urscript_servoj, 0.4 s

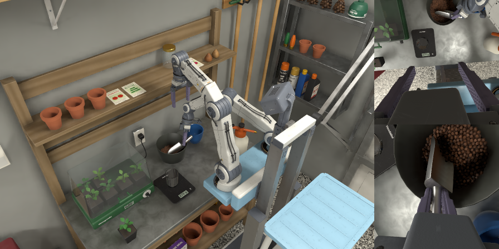R joints -19 58 73 25 53 -52, 758 69 111, -14 31 -94, 80 -52 -29, 17. L joints 0 10 61 0 109 0, 635 185 567, 0 0 -100, 0 -100 0, 80. Torso joints 842. Camera -365 992 1521, 58 -49 -65, -65 -76 0
servoj([-0.3381, 1.0187, 1.2665, 0.4285, 0.9326, -0.9012]) # right
rq_move(201) # right
servoj([-0.0001, 0.1752, 1.0565, -0.0001, 1.9098, 0.0000]) # left
rq_move(0) # left
set_torso([0.842])

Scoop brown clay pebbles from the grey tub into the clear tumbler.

servoj([-0.3391, 1.0187, 1.2665, 0.4263, 0.9309, -0.8974]) # right
rq_move(255) # right
